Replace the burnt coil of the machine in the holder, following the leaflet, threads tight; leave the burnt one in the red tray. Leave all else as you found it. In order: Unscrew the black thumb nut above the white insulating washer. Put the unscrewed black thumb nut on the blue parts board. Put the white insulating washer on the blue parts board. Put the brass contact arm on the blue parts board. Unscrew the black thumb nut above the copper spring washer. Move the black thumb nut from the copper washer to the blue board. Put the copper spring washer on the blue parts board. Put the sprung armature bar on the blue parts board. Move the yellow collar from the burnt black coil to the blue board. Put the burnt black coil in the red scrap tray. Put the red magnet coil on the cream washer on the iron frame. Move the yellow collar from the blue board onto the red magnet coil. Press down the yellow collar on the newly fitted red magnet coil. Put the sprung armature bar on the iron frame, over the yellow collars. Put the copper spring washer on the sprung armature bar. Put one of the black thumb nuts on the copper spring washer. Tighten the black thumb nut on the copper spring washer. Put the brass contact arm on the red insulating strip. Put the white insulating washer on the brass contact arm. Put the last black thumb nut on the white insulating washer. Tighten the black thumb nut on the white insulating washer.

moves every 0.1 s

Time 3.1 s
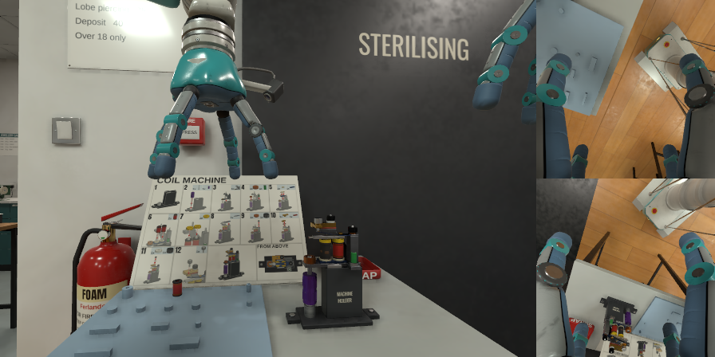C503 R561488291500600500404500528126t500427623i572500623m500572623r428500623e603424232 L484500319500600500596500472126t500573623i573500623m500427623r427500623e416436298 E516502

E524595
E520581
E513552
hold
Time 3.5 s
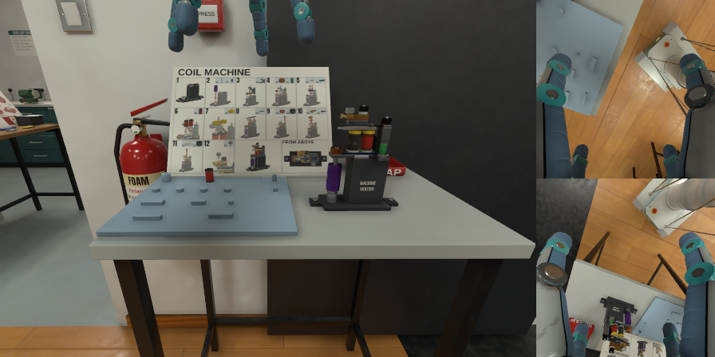C523 R566479283500600500407500536126t500427623i572500623m500572623r428500623e603415221 L492491318500600500593500463126t500573623i573500623m500427623r427500623e423427303 E522522

hold
hold
hold
hold
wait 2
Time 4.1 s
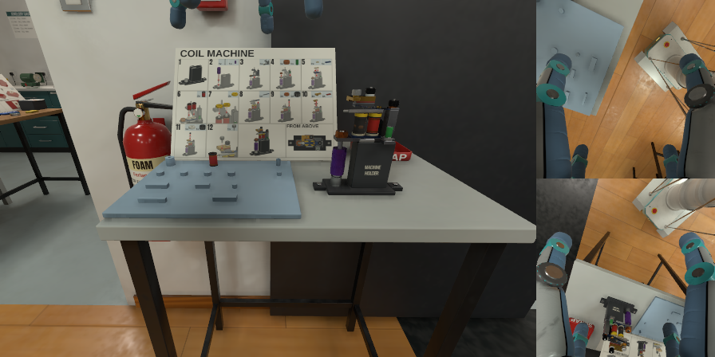C525 R567478283500600500407500537126t500427623i572500623m500572623r428500623e603414220 L493490318500600500593500463126t500573623i573500623m500427623r427500623e423426303 E522524

B500500496
B499500489
B499500479
L500498498 B499499471
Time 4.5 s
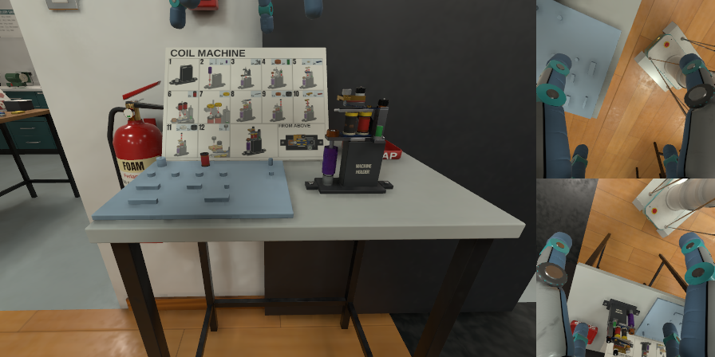C525 R567478283500600500407500537126t500427623i572500623m500572623r428500623e603414221 L493490318500600500593500463126t500573623i573500623m500427623r427500623e422426302 E522524

R500498498 B499498465
B498497458
R501499500 L501499500 B498496452
B498495446
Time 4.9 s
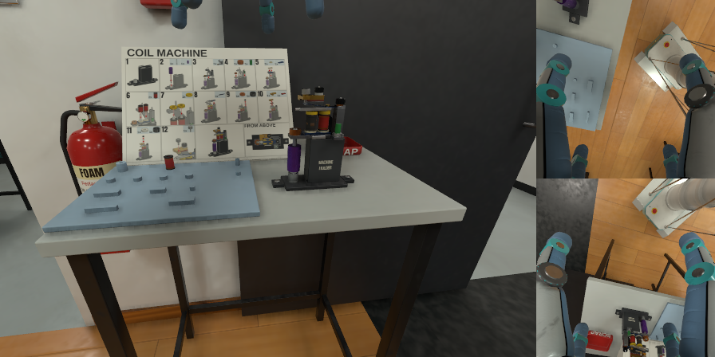C525 R567478283500600500407500537126t500427623i572500623m500572623r428500623e603414222 L493490318500600500593500463126t500573623i573500623m500427623r427500623e422426302 E522524

R500499499500501500500 B497493441
B497491435
R500499499 L500499499 B497490427
B498487423
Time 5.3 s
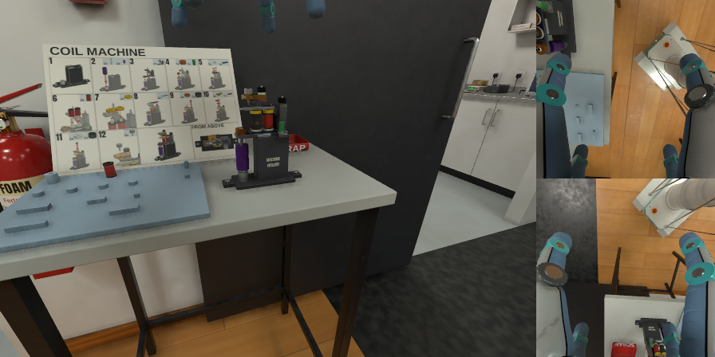C525 R567478282500600500407500538126t500427623i572500623m500572623r428500623e603414223 L493490318500600500593500463126t500573623i573500623m500427623r427500623e422426302 E522524

L501499500 B498485419
B498483418
R499498499 B498481417
B498478418
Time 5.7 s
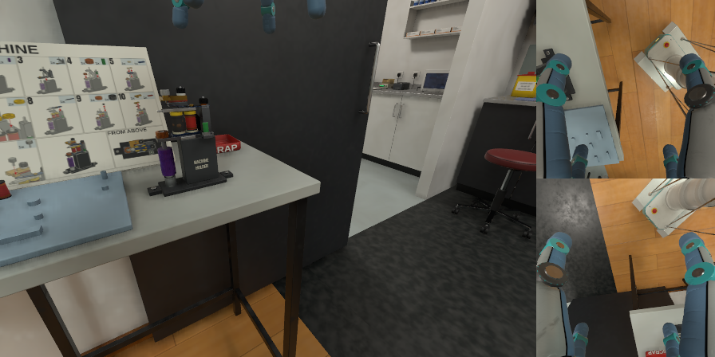C525 R567478282500600500407500538126t500427623i572500623m500572623r428500623e603414223 L493490318500600500593500463126t500573623i573500623m500427623r427500623e422426301 E522524

B497475418
B497473418
R500499499 L500499499 B497470422
B497467427
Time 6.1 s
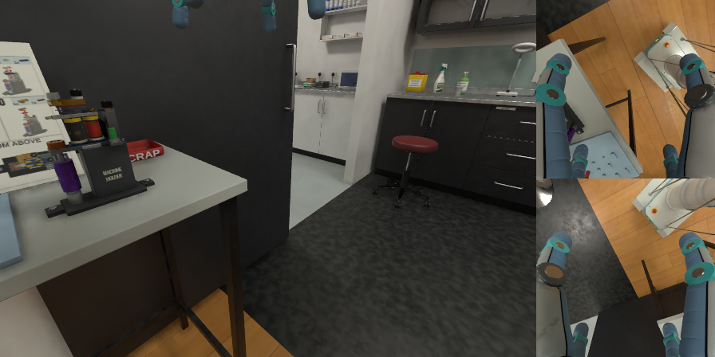C525 R567478282500600500407500538126t500427623i572500623m500572623r428500623e603414222 L493490318500600500593500463126t500573623i573500623m500427623r427500623e421426301 E522524

B496464431
B496461433
B496459433
B496456441
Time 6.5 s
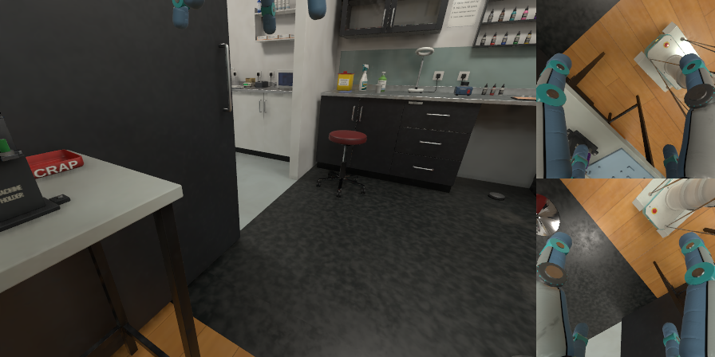C525 R567478282500600500407500538126t500427623i572500623m500572623r428500623e603414222 L493490318500600500593500463126t500573623i573500623m500427623r427500623e422426302 E522524

B495454446
R499498500 B496451452
B496449459
B496447470
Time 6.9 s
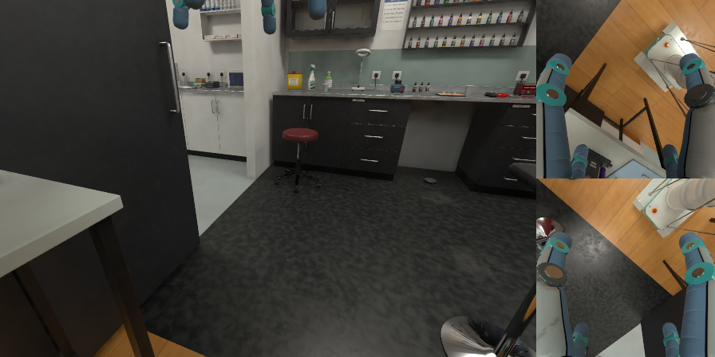C525 R567478282500600500407500538126t500427623i572500623m500572623r428500623e602414219 L493490318500600500593500463126t500573623i573500623m500427623r427500623e423426303 E522524

B495446475
B495445467
B496445460
B498444467
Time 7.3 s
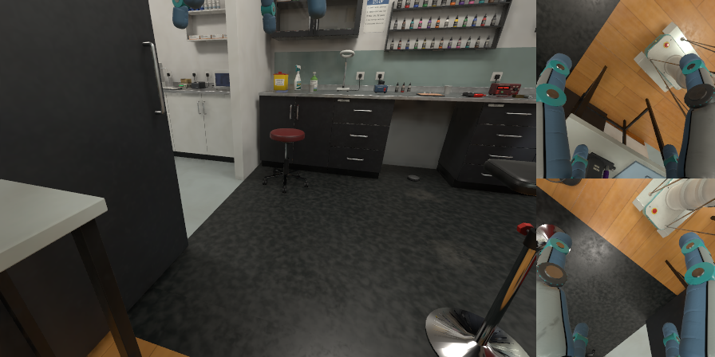C525 R567478282500600500407500538126t500427623i572500623m500572623r428500623e603414221 L493490318500600501593500463126t500573623i573500623m500427623r427500623e423426303 E522524

B500443481
hold
hold
R499498497 L499497497
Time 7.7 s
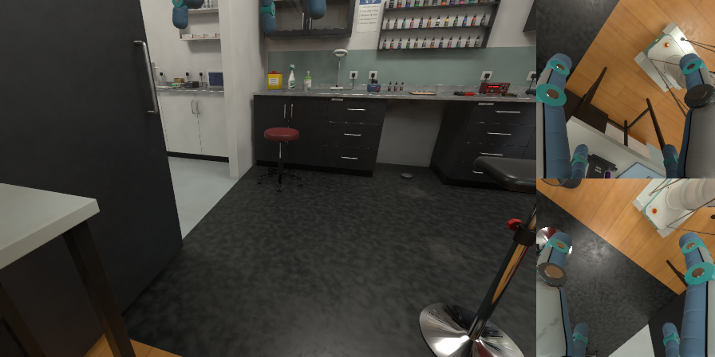C525 R567478282500600500407500538126t500427623i572500623m500572623r428500623e603414220 L493490318500600500593500463126t500573623i573500623m500427623r427500623e424426304 E522524

R500499500500499500500
hold
hold
hold
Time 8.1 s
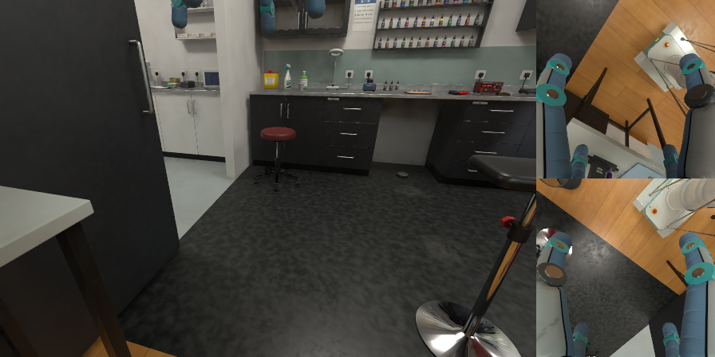C525 R567478282500600500407500537126t500427623i572500623m500572623r428500623e603414219 L493490318500600500593500463126t500573623i573500623m500427623r427500623e424426303 E522524

hold
hold
B500500500
B504500506
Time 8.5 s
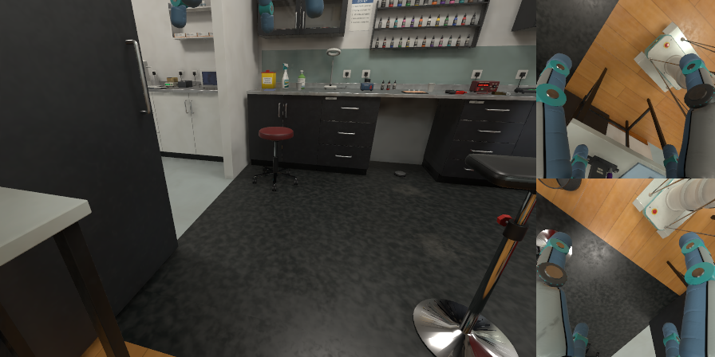C525 R567478283500600499407500536126t500427623i572500623m500572623r428500623e602414219 L493490319500600500593500463126t500573623i573500623m500427623r427500623e423426303 E522524

B517500526
R499499501 B531500552
R501503511 L500503510 B537501572
L497501504 B541501577
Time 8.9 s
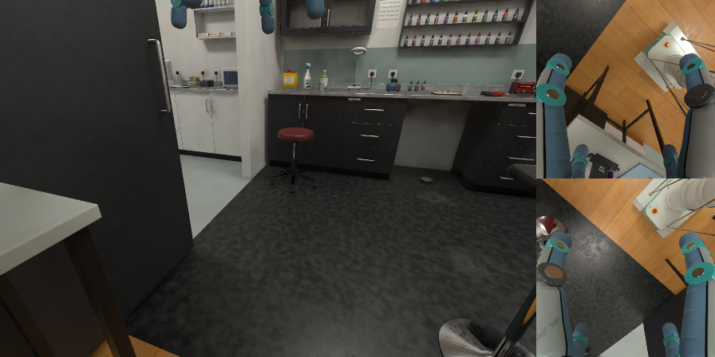C525 R567478283500600499407500537126t500427623i572500623m500572623r428500623e602414213 L493491318500600500593500463126t500573623i573500623m500427623r427500623e426426303 E522524

R499497495 B540503574
B534506555
B526508535
L500499500 B515509512
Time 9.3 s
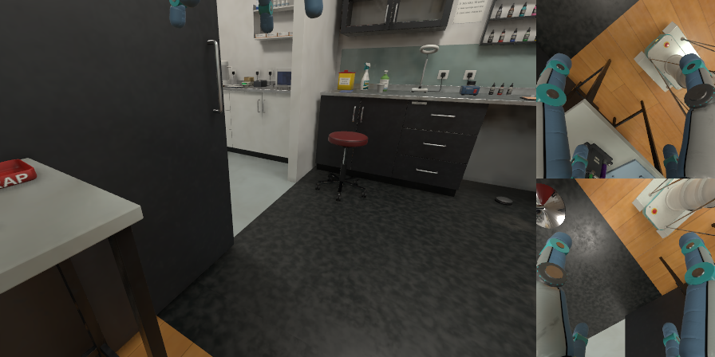C525 R567478283500600499407500537126t500427623i572500623m500572623r428500623e602414217 L493490318500600500593500463126t500573623i573500623m500427623r427500623e423426302 E522524

R501497495 L501497496 B506511493
L501496493 B502511499
B502510511
R499500502 B504510523
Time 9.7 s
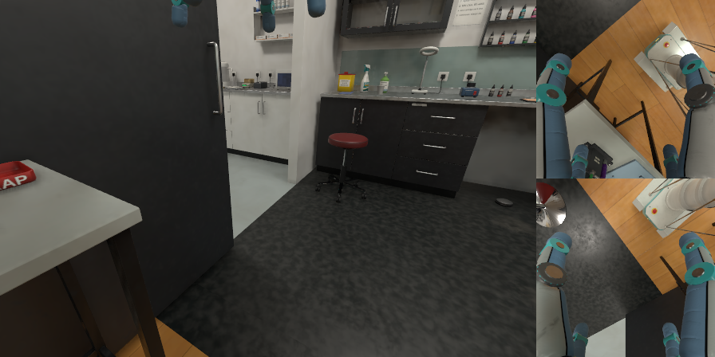C525 R567478282500600500407500537126t500427623i572500623m500572623r428500623e603414218 L493490318500600500593500463126t500573623i573500623m500427623r427500623e425426304 E522524

R499500502 L499501502 B506511532
R499499500 B507512535
B507513536
B509515542
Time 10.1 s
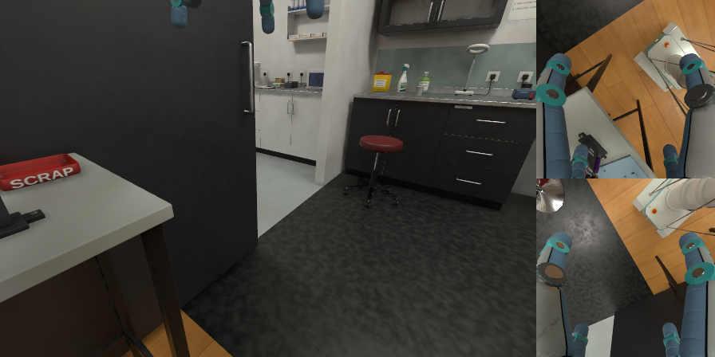C525 R567478283500600500407500537126t500427623i572500623m500572623r428500623e603414218 L493490318500600500593500463126t500573623i573500623m500427623r427500623e425426305 E522524

L499499500 B511516549
B513517550
B514519551
R500499499 B515521551
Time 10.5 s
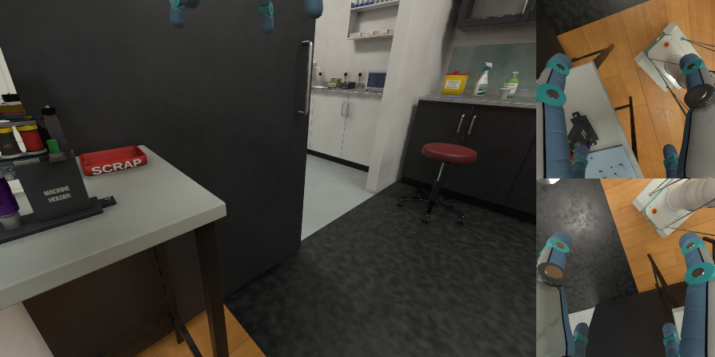C525 R567478283500600500407500537126t500427623i572500623m500572623r428500623e602414216 L493490318500600500593500463126t500573623i573500623m500427623r427500623e425426305 E522524

B516523551
B517525554
B518527558
B518529560
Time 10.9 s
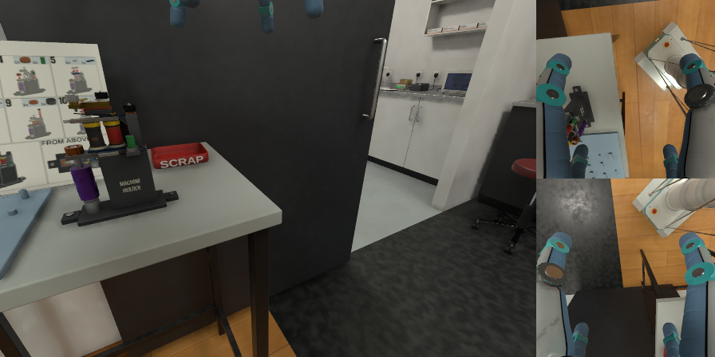C525 R567478283500600500407500537126t500427623i572500623m500572623r428500623e602414216 L493490318500600500593500463126t500573623i573500623m500427623r427500623e426426305 E522524

B518531560
R499499500 L499498500 B517533560
B517536562
B517538560
